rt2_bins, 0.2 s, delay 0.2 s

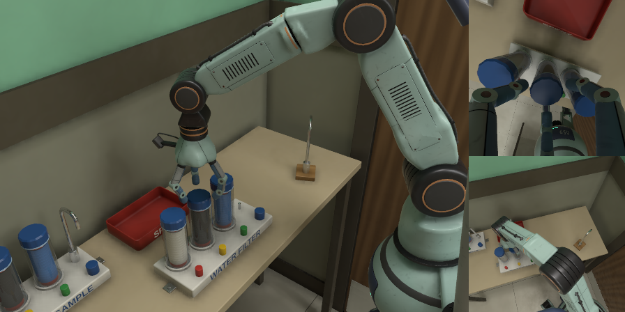R 469 82 1009, 1 0 -100, -51 -86 -1, 67, tips 0 -41 146, 36 20 147, -36 21 147. Base. Camera 125 817 1619, 27 -80 -54, -95 -31 -2

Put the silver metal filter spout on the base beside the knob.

0 114 97 138 128 129 106 136 128 128 128 128 128 128 128 128 128 128 128 128
